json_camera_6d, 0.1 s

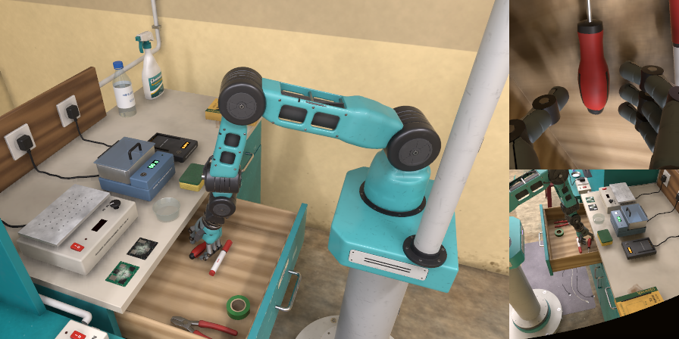R -162 230 1190, -35 68 65, 75 61 -23, 40, tips 0 -28 122, 19 26 123, 0 27 123, -19 26 123. Camera 921, 0 -81 -59
{"arm": {"position": [-0.162, 0.230, 1.190], "rotation": [0.555, -0.407, 0.725, 0.755, 0.613, -0.234], "gripper": 0.040, "thumb": [0.000, -0.028, 0.122], "index": [0.019, 0.026, 0.123], "middle": [0.000, 0.027, 0.123], "ring": [-0.019, 0.026, 0.123]}}

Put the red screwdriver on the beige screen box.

{"arm": {"position": [-0.164, 0.232, 1.194], "rotation": [0.556, -0.407, 0.725, 0.755, 0.613, -0.234], "gripper": 0.040, "thumb": [0.000, -0.028, 0.122], "index": [0.019, 0.027, 0.123], "middle": [0.000, 0.027, 0.123], "ring": [-0.019, 0.027, 0.123]}}
